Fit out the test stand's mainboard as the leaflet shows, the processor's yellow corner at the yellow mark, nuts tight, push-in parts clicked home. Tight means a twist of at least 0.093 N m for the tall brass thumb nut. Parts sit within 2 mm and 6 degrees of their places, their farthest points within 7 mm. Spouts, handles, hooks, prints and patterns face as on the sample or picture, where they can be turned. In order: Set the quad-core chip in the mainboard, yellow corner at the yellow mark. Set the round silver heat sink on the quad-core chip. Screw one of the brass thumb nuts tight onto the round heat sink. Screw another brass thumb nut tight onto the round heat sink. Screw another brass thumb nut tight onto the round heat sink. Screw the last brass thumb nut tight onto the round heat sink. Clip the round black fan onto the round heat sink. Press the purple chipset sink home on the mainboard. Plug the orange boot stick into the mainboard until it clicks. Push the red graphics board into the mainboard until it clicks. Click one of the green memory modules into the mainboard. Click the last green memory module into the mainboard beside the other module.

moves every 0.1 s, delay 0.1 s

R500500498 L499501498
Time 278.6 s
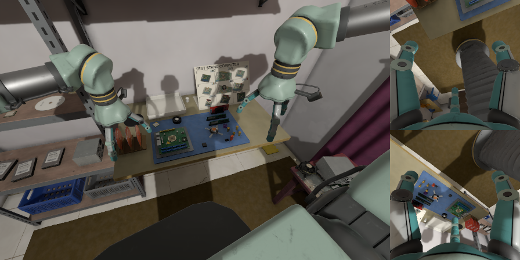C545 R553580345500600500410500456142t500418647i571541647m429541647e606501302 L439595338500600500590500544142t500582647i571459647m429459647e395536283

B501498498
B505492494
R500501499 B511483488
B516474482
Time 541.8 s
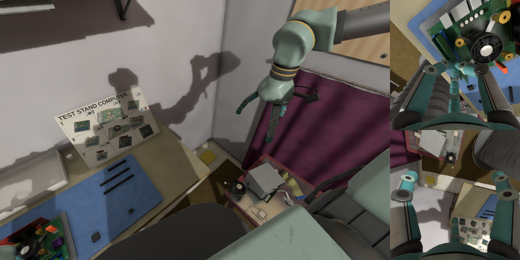C545 R553581345500600500410500456142t500418647i571541647m429541647e606501304 L376649256500600500434500575000t500508646i505496646m495496646e359564194

hold
hold
hold
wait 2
L501500500
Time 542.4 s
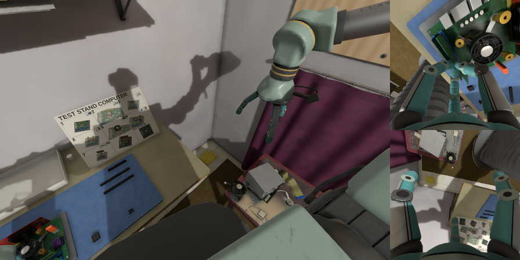C545 R553581345500600500410500456142t500418647i571541647m429541647e606501304 L376649257500600500433500575000t500508646i505496646m495496646e359564194

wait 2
L500501500499500495500
L499500500498500491500
L497500500497499488500
L497500500497499487500
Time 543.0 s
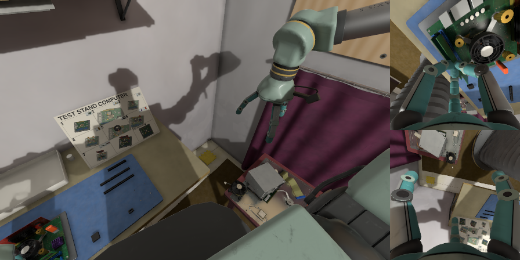C545 R553581345500600500410500456142t500418647i571541647m429541647e606501304 L376649257506600498434505575000t500508646i505496646m495496646e359564194

L497502498500500488500
L498504498504500490500
L498506497504500494500
L499506498
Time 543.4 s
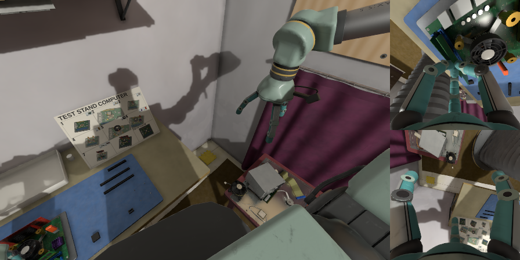C545 R553581345500600500410500456142t500418647i571541647m429541647e606501304 L375650257520598499435514574000t500508646i505496646m495496646e359564193

L500505499501500499500
L501503499
L501502498
L500502498499500501500
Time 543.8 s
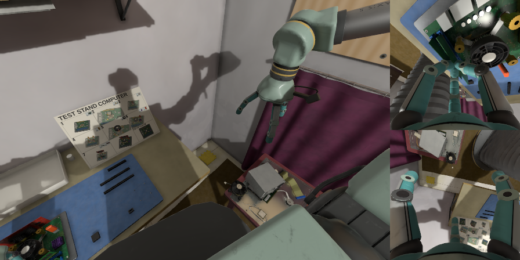C545 R553581345500600500410500456142t500418647i571541647m429541647e606501304 L375651257521598500435514575000t500508646i505496646m495496646e359564193

L500504499497500504500
L502506501495500506500
L502505501496500505500
L502504501
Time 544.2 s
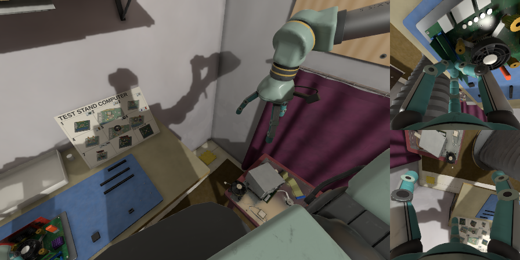C545 R553581345500600500410500456142t500418647i571541647m429541647e606501304 L375652256517598497434514574000t500507646i505496647m495496646e359565194

L502504500499500501500
hold
hold
hold
L503504501498500502500
